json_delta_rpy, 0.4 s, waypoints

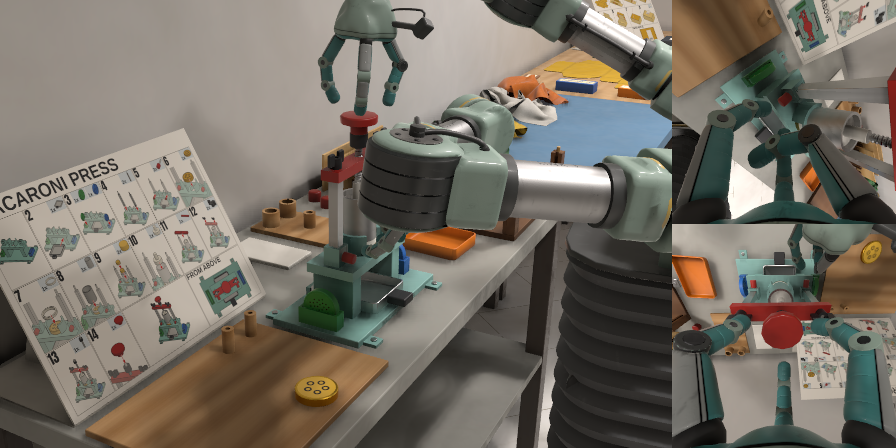R 546 45 334, 7 3 -100, 60 80 7, 73, tips 0 -50 147, 37 21 146, -36 21 146. L 496 122 151, 64 -8 -77, 76 -8 64, 36, tips 0 -29 102, 22 -12 147, -22 -12 147. Base. Camera 102 1189 620, 36 -86 -37, -92 -39 0

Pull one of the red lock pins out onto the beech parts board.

{"right": {"position": {"x": 0.6, "y": -0.5, "z": -0.4}, "rotation": {"roll": 0.1, "pitch": 0.0, "yaw": 0.0}, "grip": 0.55, "thumb": {"thumb_x": 0.0, "thumb_y": 3.0, "thumb_z": 0.0}, "index": {"index_x": 4.0, "index_y": 2.0, "index_z": 0.0}, "middle": {"middle_x": -5.0, "middle_y": 3.0, "middle_z": 0.0}}, "left": {"position": {"x": 0.2, "y": -0.3, "z": 0.3}, "rotation": {"roll": 0.0, "pitch": 0.1, "yaw": 0.0}, "thumb": {"thumb_x": 0.0, "thumb_y": -0.1, "thumb_z": 0.0}, "index": {"index_x": -0.4, "index_y": -0.2, "index_z": -0.1}, "middle": {"middle_x": 0.4, "middle_y": -0.2, "middle_z": -0.1}}, "base": {"forward": -0.1, "left": 0.0, "turn_left": 0.0}}
